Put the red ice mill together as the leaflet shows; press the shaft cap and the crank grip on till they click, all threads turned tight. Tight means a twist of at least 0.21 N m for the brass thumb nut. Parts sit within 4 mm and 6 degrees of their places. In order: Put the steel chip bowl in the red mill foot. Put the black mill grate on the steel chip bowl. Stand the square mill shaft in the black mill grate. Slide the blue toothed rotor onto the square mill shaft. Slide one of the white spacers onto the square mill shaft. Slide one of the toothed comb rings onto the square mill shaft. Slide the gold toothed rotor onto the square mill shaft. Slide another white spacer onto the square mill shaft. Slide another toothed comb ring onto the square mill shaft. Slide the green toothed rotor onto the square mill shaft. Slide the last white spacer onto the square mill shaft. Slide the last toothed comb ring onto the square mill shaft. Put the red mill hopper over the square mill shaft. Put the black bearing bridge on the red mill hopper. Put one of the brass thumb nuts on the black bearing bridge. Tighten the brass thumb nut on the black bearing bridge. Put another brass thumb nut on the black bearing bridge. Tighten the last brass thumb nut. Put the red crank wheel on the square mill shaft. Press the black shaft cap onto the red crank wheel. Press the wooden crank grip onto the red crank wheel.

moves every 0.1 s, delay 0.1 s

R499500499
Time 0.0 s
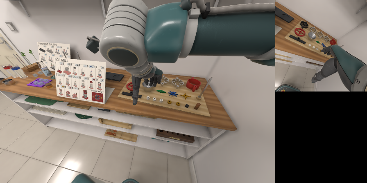C542 R500555316500600500545499589096t515488623i521606624m504606625r487607622l472604602e568505271 E527541

R499498499
R499494499e500495500
R498488500e500488501
R498482500e500482501
R498478499e500479500
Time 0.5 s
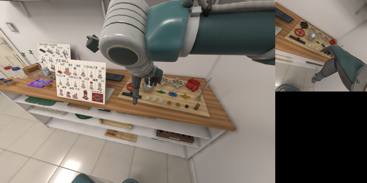C542 R500554316500600500545499589096t515488623i521606624m504606625r487607622l472604602e568505271 E527541

R499473499e500477499
R499473499e500477499
R499476500e500478500
R499478500e500479500
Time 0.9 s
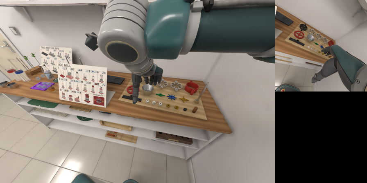C542 R500553316500600500545499589096t515488623i521606624m504606625r487607622l472604602e568504271 E527541

R499478500e500479500
R499479499e500480501
R498479499e500479501
R498478499e500479501
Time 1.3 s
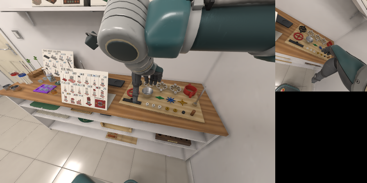C542 R500553316500600500545499589096t515488623i521606624m504606625r487607622l472604602e568504271 E527541

R498477499e500478500
R499479499e501479500
R499480499e501479500
R499479500e500479500
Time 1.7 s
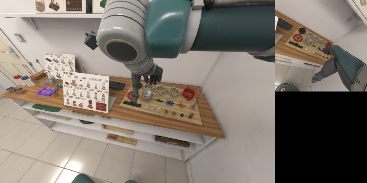C542 R500553316500600500545499589096t515488623i521606624m504606625r487607622l472604602e568504271 E527541

R499479500e500480501
R498478499e500479501
R498478499e500478501
R498478499e500478500
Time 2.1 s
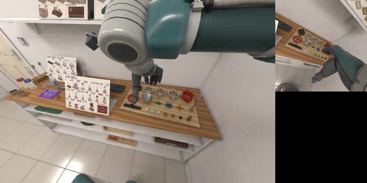C542 R500553316500600500545500589096t515488623i521606624m504606625r487607622l472604602e568504271 E527541

R499482499e501480501
R499487499e501484502
hold
hold
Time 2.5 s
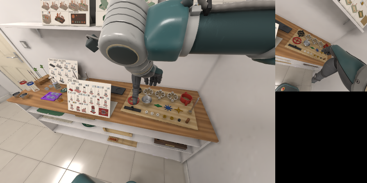C542 R500554316500600501545499589096t515488623i521606624m504606625r487607622l472604602e568505271 E527541

hold
hold
hold
hold
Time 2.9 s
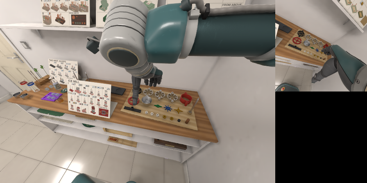C542 R500555316500600500545499589096t515488623i521606624m504606625r487607622l472604602e568505271 E527541

B501504502
B503514507
B506527513
B508540519
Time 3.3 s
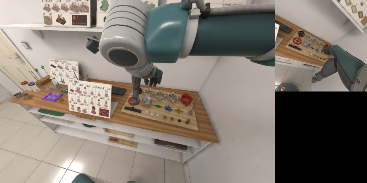C542 R500554316500600501545499589096t515488623i521606624m504606625r487607622l472604602e567505272 E527541

B510550524
B511556528
B512559529
B512558529
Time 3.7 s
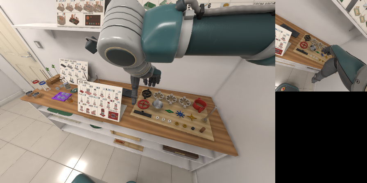C542 R499555316500600500545500589096t515488623i521606624m504606625r487607622l472604602e567505272 E527541

B511554527
B509547524
B507538519
B505526513
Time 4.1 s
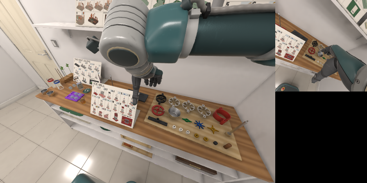C542 R500555315501600500545500589096t515488623i521606624m504606625r487607622l472604602e569505270 E527541

B503513506
B503507504
B506513507
B511526514
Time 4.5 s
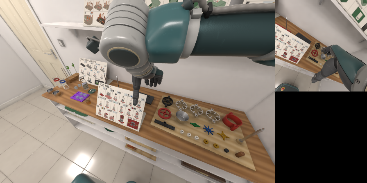C542 R501555315501600500545499589096t515488623i521606624m504606625r487607622l472604602e570505271 E527541

R494501504 B516540521
B520551527
B523557531
B523559532
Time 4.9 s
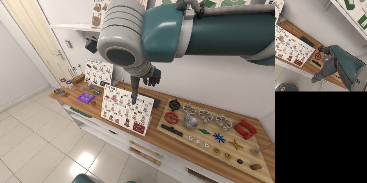C542 R499555317500600500545500589096t515488623i521606624m504606625r487607622l472604602e566505273 E527541

B522557531
B520552528
B518544524
B514534518
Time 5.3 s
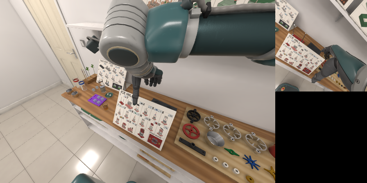C542 R500554315500600500545500589096t515488623i521606624m504606625r487607622l472604602e569505271 E527541

B509521512
B504509505
B504508505
B510517510
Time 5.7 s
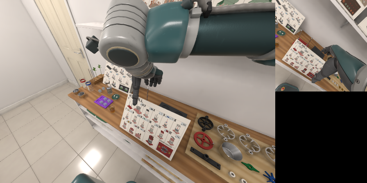C542 R501555315501600500545500589096t515488623i521606624m504606625r487607622l472604602e570505270 E527541

B519531519
B526543526
B531552531
B533556533
